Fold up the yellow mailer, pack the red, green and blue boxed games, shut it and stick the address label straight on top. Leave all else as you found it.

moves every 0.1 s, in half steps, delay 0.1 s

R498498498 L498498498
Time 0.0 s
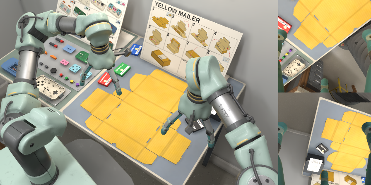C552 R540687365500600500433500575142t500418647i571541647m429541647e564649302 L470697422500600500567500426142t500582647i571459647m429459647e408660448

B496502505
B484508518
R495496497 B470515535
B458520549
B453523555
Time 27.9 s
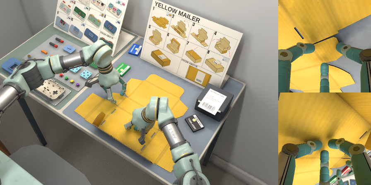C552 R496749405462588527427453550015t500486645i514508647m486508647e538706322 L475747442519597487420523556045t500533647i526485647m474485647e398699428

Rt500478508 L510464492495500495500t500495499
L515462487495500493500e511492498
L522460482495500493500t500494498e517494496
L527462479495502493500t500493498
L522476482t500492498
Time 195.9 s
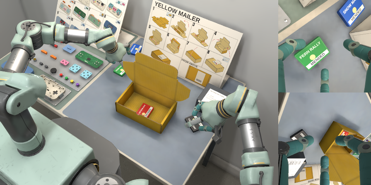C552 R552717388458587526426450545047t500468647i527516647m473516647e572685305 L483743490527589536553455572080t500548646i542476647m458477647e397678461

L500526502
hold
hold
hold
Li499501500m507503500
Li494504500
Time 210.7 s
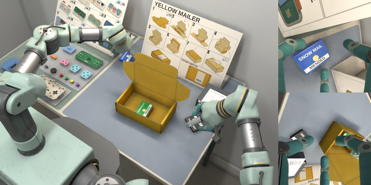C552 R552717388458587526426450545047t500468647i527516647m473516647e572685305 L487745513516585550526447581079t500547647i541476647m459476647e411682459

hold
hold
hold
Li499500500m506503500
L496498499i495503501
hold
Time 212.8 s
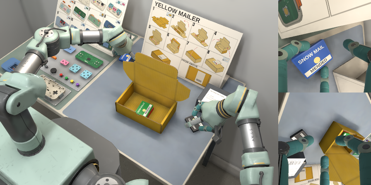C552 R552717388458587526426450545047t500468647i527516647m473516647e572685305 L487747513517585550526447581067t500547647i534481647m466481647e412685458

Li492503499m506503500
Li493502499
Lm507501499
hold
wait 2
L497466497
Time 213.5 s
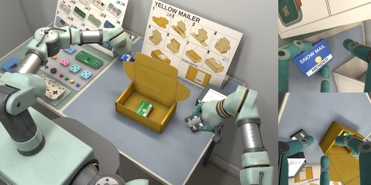C552 R552717388458587526426450545047t500468647i527516647m473516647e572685305 L487747513517585550526447581065t500547647i532483648m466483648e412685458

L495434493
L486404481
L472404461500502500500
L448420429500506500500
L429444401500508500500
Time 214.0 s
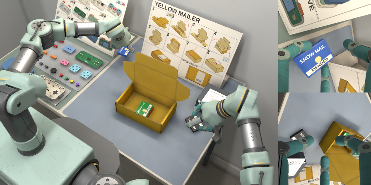C552 R552717388458587526426450545047t500468647i527516647m473516647e572685305 L484732509517585550527447580065t500547647i533483648m466482648e408676459

L422464379500508500500
L428474368500508500500
L449482358498508502500
L471488350498508502500
L488492346498508502500e519474496
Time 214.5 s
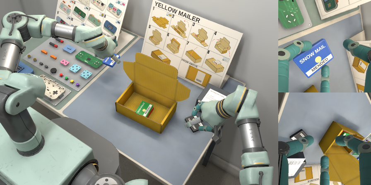C552 R551717388458587526426450545047t500468647i527516647m473516647e572685305 L470725481521584549532446578065t500547647i533483648m466482648e389668460

L497494344500510502500e540472496
L507494346500510502500
L522496353498510502500
L554496375498508500500
L586498396498508500500
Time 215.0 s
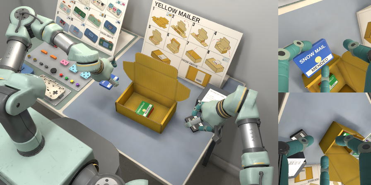C552 R552717388458587526426450545047t500468647i527516647m473516647e572685305 L472724448523585548538447576065t500547647i533483648m466482648e398662459

L615500412500508500500
L628502419500510500500
L633502422500510500500
L626500427498510500500
L585500449
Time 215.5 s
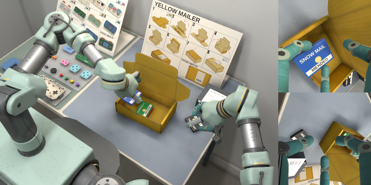C552 R552717388458587526426450545047t500468647i527516647m473516647e572685305 L499724429526585546543447573065t500547647i533483648m466482648e430661450

L540498476
hold
L496496501
L496496501500500498500
hold
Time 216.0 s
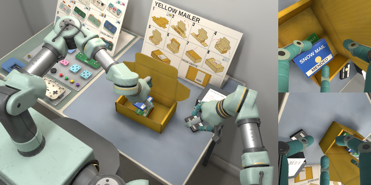C552 R552717388458587526426450545047t500468647i527516647m473516647e572685305 L507725424527585545544447573065t500547647i533483648m466482648e440662445

L500502500
L506524511
L511550525
L511568525e507546504
L505572515e511532498
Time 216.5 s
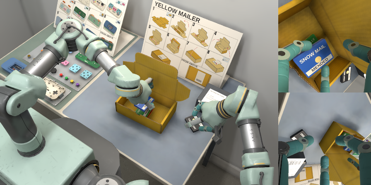C552 R552717388458587526426450545047t500468647i527516647m473516647e572685305 L509730427527585545544447573065t500547647i533483648m466482648e440665445

L501558504
L498538500
L496518499
hold
hold
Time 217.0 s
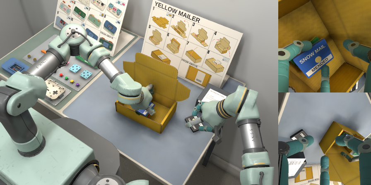C552 R552717388458587526426450545047t500468647i527516647m473516647e572685305 L509741428528585545544447572065t500547647i533483648m466483648e442670445

hold
hold
Rt500494500i506503500m494503500 Li497501500m503500500
L498498500i499500500m500499500
Lt500502500i501499500m499499500
Lt500503500i502498500m497498500
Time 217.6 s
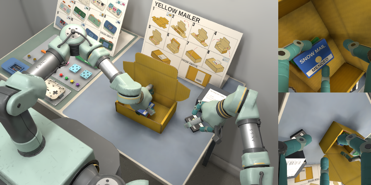C552 R552717388458587526426450545058t500463647i532518647m468518647e572685305 L509741428528585545544447573066t500547647i533483648m466483648e442671445

Lt500505500i503498500m497498500
Lt500505500i507495499m493495499
Lt500501500i508494499m493495499
Lt500497500i505495499m496496499
R506496520510496500500 L497482497t500495500
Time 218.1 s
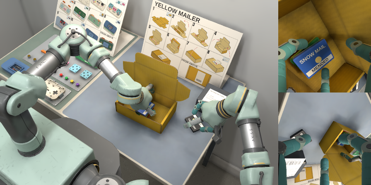C552 R552717388458587526426450545060t500462647i533519647m467519647e572685305 L509741428527585545544447573081t500552647i541478647m459478647e442671445

R522494560526490502500 L493456492
R537492596540484503500 L492432480
R545490614549480502500 L493424458495500503500
R548490619551480501500 L500442426490500506500
R548492619553480501500 L511472394483500511500
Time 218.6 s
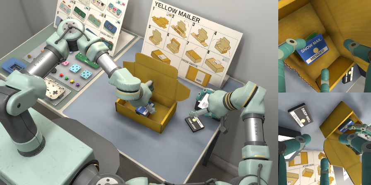C552 R559716405453578541423441524060t500462647i533519647m467519647e571688312 L508730424527586544544448573080t500548647i542476647m458477647e442664444

R546492616551480501500 L523500376479500514500
R546492616551480501500 L529514373477500513500
R536494598543484501500 L533518393481500512500
R520494560 L543522425488500508500
L540520457
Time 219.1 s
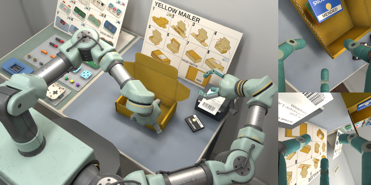C552 R569715430444558559423437490060t500462647i533519647m467519647e567692333 L514731398518593531549464580080t500548647i542476647m458477647e456665433

R498494502 L527512479498500500500
hold
hold
hold
hold
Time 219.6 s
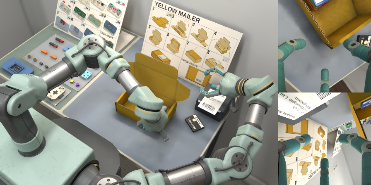C552 R569714431444557560423437488060t500462647i533519647m467519647e566692336 L519734394517594529549466580080t500548647i542476647m458477647e461668427

hold
R494496499 L496498499
R494496501
hold
R494496501
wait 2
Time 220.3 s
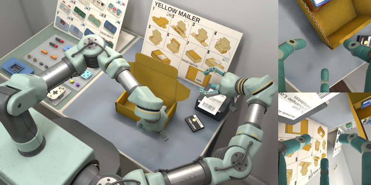C552 R569714432444557560423437489060t500462647i533519647m467519647e566692337 L519734394518594529549466580080t500548647i542476647m458477647e461668427

hold
L500508500500498500500
L502520500500496500500
L502530500500496500500
L500530500
L498528500
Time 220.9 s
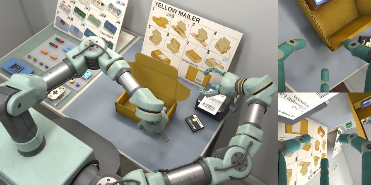C552 R569714432444557560423437489060t500462647i533519647m467519647e566692337 L520737394517594530548466581080t500548647i542476647m458477647e462670427

L498524500
L496526499
L498526502
L499512504t500495501
L499498506t500493501
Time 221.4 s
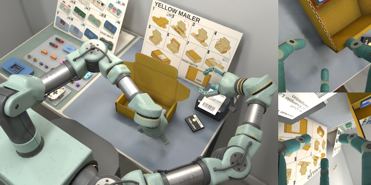C552 R568714431444557560423437488060t500462647i533519647m467519647e566692337 L520740394519593532546462580083t500552646i542476647m458477647e463672426

L499482506t500492501
L495472505493500505500
L479474512489500506500
L463482521484500509500t500499500
L450492530479500512500t500502500
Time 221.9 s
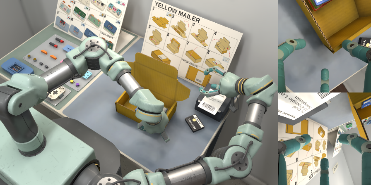C552 R569714432444557560423437489060t500462647i533519647m467519647e566692337 L519737395517594530547466581078t500545647i542476647m458477647e461669428

L450502532481500510500t500503500
L464528523486500507500
L482554508
R497498497502500500500 L494568499
L498564500
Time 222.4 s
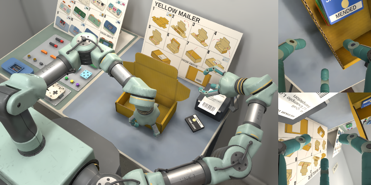C552 R569714432444557560423437489060t500462647i533519647m467519647e566692337 L511740400511598518549479585079t500547647i542476647m458477647e453674437

R497498505500498500500 L498552500
R493498513498496502500 L496540499
R477498522 L496530499
R462498525498498500500 L498538502m500498500
R451500528 L499542504i498498501
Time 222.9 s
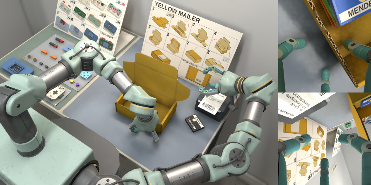C552 R568714434443557559424436487060t500462647i533519647m467519647e565692340 L511750400510598517549480585078t500547647i542478645m459479646e454681436

R449500526 L499548504i498496502m500496502
R456500505 Lm500494503
R466500478 Li497496504
R474500462 Li496495505m499492504
R474500458 Lm499491504
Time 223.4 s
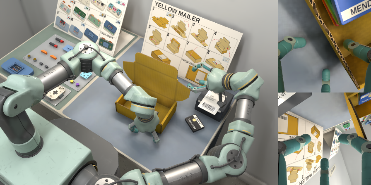C552 R558714436443558558424437488060t500462647i533519647m467519647e565695338 L511750399510598516549482585078t500547647i544480643m459480644e454682436

R472500461500498502500 Li495494506m499490505
R469500465 Lm498489505
R462500469497494503500 Li494493506
R506500510500500500500 L500500502500500500500i492493505m498488504
hold
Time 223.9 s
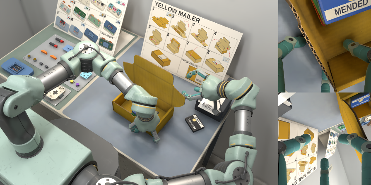C552 R551714427442557558424436487060t500462647i533519647m467519647e568698328 L511750399509598515549482585078t500547647i544480646m460480646e454682436

Li492491503m498488502
Li493494500
Li493497500m497495500
L495508493i493497499m498496499
L497506497i495499499
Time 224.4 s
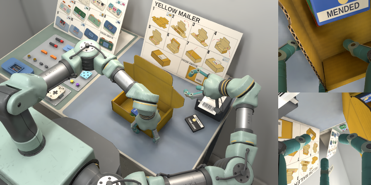C552 R554715430442557558424436487060t500462647i533519647m467519647e567697330 L512749400508599515549483585080t500547647i539473649m460472649e454681436

L498504500i497499498m498497499
L498500500m498498499
R496498499 L496498499i499499498m499499499
L494496499i503502499m499500499
L488492497495504503500i505503500m499501500
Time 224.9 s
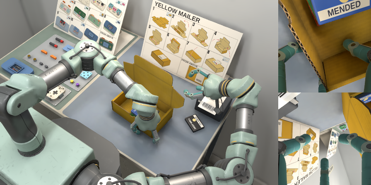C552 R554715430442557558424436487060t500462647i533519647m467519647e567697330 L512749400509598515549483585079t500547647i535473647m460471647e454681436

L480490496488510508500i505503500m499505500
L477488495483512511500i503502500m500506500
L475488494481514512500
L475486493481514512500
L473486492481514512500m501501500
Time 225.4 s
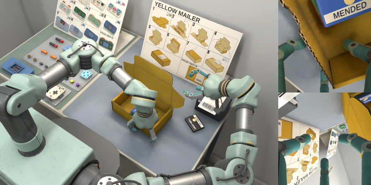C552 R554715430442557558424436487060t500462647i533519647m467519647e567697330 L508748399504600506555493583079t500547647i540476647m458476647e451681439

L473488494483514513500
R497496497 L475490494483514513500
R498494489505508497500 L480500496488510510500
R501490478510518494500 L488510497
R503488468512526490500 L495518497
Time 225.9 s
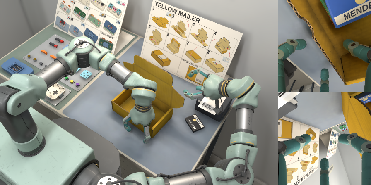C552 R554715429443557559424437488060t500462647i533519647m467519647e567698329 L503746397494600493564509577078t500547647i541477647m459477647e448682441

R501486466512528490500 L498520498
R499488475510520492500 L498520498
L498518502
L496518501
hold
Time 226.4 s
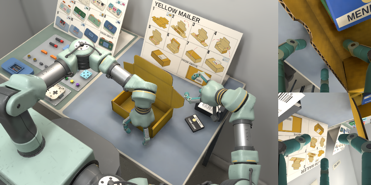C552 R555712424457555572418442496060t500462647i533519647m467519647e569700315 L503749397495600493564509576077t500546646i541477647m459477647e448684441

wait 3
Lt500503501
Lt500504502
hold
R500498500
Lt500505502
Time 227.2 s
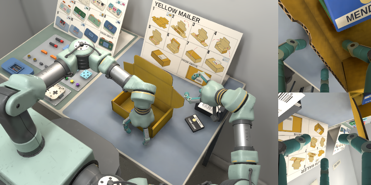C552 R555713424457555572418442496060t500462647i533519647m467519647e569701316 L503749397496600495564507576077t500545646i541477647m459477647e448684441

hold
hold
R484500488500498502500 Lt500506501
R471504475498498502500
R462504465498498502500
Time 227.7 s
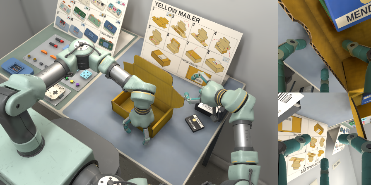C552 R554713423457555571419442496060t500462647i533519647m467519647e569701315 L503749397496600495564507576077t500545647i541477647m459477647e448684441

R463504463 Lt500507501
R462504465
R460504469500498502500
R455502474498496502500
R447504480497492503500i502503500 Lt500507502
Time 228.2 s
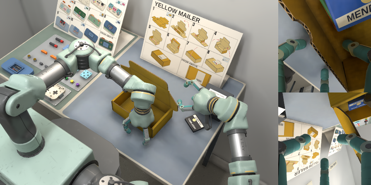C552 R546714416456555571419441495058t500462647i531517647m467519647e569702307 L503749397496600495564507576077t500546646i541477647m459477647e448684441

R442504494495490505500
R437504509492486507500i503504500 Lt500508502
R437504527490484508500
R437502544490482508500i504505501 Lt500508501
R444502551490484508500i505507502
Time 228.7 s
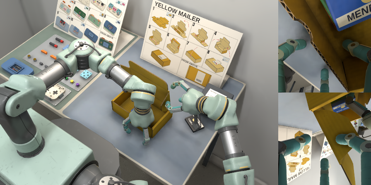C552 R534716416447557563422438491058t500462647i531515645m467519647e569703311 L503749397496600495564507577077t500546647i541477647m459477647e448684441

R456500554493486505500i504506502
R474498537495492503500i502505501 Lt500508501
Ri500503500
Ri498501500
Ri497498500 Lt500509501
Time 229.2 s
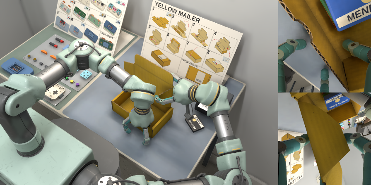C552 R526716424440557556426434488063t500462647i536523647m467519647e567703324 L503749397496600495564507576077t500546646i541477647m459477647e448684441

Ri497497500
Ri498496500
Ri499497499
hold
R500500500
hold
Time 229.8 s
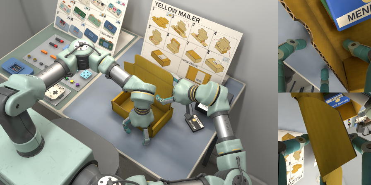C552 R527716424440557556425435488060t500462647i533519646m467519647e567703324 L503749397496600495564507576078t500547646i541477647m459477647e448684441

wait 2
R497502503t500504500i497498500m504498500
R497508503t500505500i496498500m505498500
R495510505t500505500m505498500
R495510505t500505500i496498500m505497500 Lt500508502
R495510505t500505500i496498500m505497500
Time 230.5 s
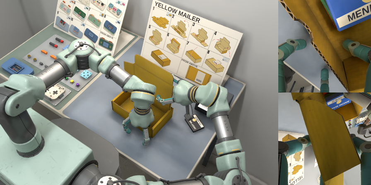C552 R526718425440557556425435488051t500467647i530517646m471517647e567704324 L503749397496600495564507576078t500546646i541477647m459477647e448684441

R495510505t500505500i496498500m505497500
R495510505t500505500i496498500m505497500 Lt500507501
R495510505t500505500i496498500m505497500
R495512505t500505500i496498500m505497500
R493512503t500505500i496498500m505497499
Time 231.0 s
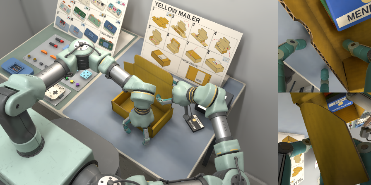C552 R526720426441557556425435488036t500475647i524514646m477512647e566705325 L503749397496600495564507576077t500546647i541477647m459477647e448684441

R493512503t500505500i496498500m506497499
R495512503t500505500i501500500
R497508505t500505500m505498500
Rt500505500m505498500
R499500504t500499500m505498500
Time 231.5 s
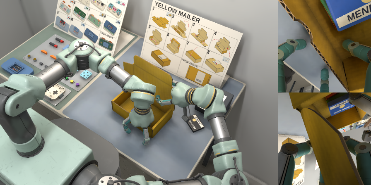C552 R525723426441557556425435488026t500483647i522513646m483509647e566707326 L503749397496600495564507576077t500546646i541477647m459477647e448684441

Rt500499500m505498500
R501498504m506498500
Rm506497499
Rm507497499 Lt500507501
R498500500m507497499
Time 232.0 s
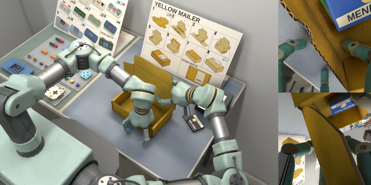C552 R526723427441557556425435488023t500482647i523513646m488506648e566707326 L503749397496600495564507576077t500546646i541477647m459477647e448684441

R497500497m507497499
Rm507497499
R495498497t500512494i485491493m518492488
R495498497t500524486i471483482m531484473
Rt500530480i464479472m536481461
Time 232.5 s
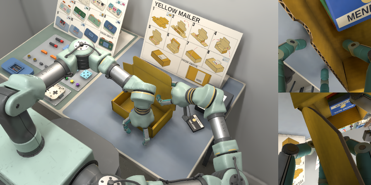C552 R525723427441557557425435488007t500488644i516509643m496500645e566707326 L503749397496600495564507576077t500546646i541477647m459477647e448684441

Rt500522485i477487482m529484470
Rm530484469
Rt500522484i477487481m531483467
Rt500524484i476486481m532483467
Rt500518488i481489486m526486476
Rt500506497i493496496m510495494 Lt500507502
Rt500499500i501500500m499500500
Rt500498500i502501500m499501500
Rt500497499i503501499m498502499
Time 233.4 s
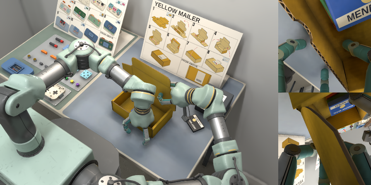C552 R525723426441557557425435488001t500490643i510506641m496501645e566707325 L503749397496600495564507576077t500546646i541477647m459477647e448684441

Rt500497499i503502499m497502499
Rt500486502i516509504m480513501
Rt500476503i529517505m468521500
Rt500471503i533519504m460526498
Ri521512502m478514500
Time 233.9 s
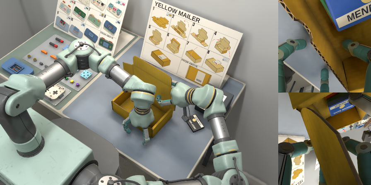C552 R525723426441557556425435488035t500475645i525514644m479511645e566707325 L503749397496600495564507576077t500546647i541477647m459477647e448684441

Ri509505501m493504502
Lt500506501
hold
Rm502499500
R498498500
